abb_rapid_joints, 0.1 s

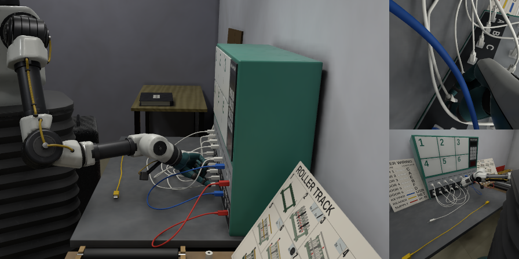R joints -8 29 98 19 -33 -65, 475 -435 871, 57 -61 -56, 64 75 -17, 1, tips 14 36 125, 16 59 126, 7 45 64, -10 43 57, -22 42 51. Torso joints 432. Base. Camera -140 -1390 1386, 49 83 -28, 86 -50 2
MoveAbsJ [-8.0,29.0,98.1,19.2,-32.7,-65.1], vmax, fine, tool0;
g_MoveTo 1.3;
Set_thumb [13.7,35.6,124.8];
Set_index [15.9,58.8,126.3];
Set_middle [6.7,45.0,63.6];
Set_ring [-10.4,43.0,56.6];
Set_little [-21.7,41.7,51.3];
Set_torso [431.8];
Set_base [0.0,0.0,0.0];

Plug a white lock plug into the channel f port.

MoveAbsJ [-8.3,26.9,96.6,12.3,-28.7,-61.3], vmax, fine, tool0;
g_MoveTo 0.0;
Set_thumb [15.7,43.8,122.5];
Set_index [17.2,49.8,123.3];
Set_middle [6.6,44.2,65.0];
Set_ring [-10.5,42.1,58.0];
Set_little [-21.0,40.7,52.8];
